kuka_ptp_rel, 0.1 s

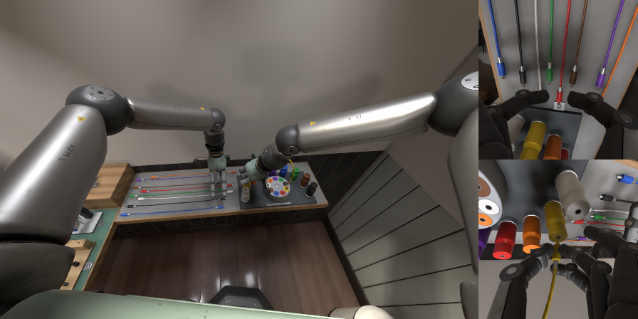R joints 108 21 -123 110 -40 -13 58, 558 2 972, 36 31 -88, -48 87 10, 4, tips 0 -15 148, 23 41 147, 0 7 145, -23 -5 136. L joints 100 17 -123 78 -64 20 -19, 579 134 912, -10 -2 -99, 98 17 -10, 21, tips 0 20 129, 23 -102 129, 0 -19 131, -23 -103 129. Torso joints 786. Base. Camera 137 7 1514, 69 6 -72, 8 -100 0

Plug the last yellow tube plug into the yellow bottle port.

R: GRIP(0.0)
R: SET_thumb({thumb_x 0.0, thumb_y 1.8, thumb_z -0.9})
L: PTP_REL {A1 0.01, A2 0.02, A3 0.01, A4 0.05, A5 0.00, A6 -0.02, A7 0.03}
L: GRIP(20.8)
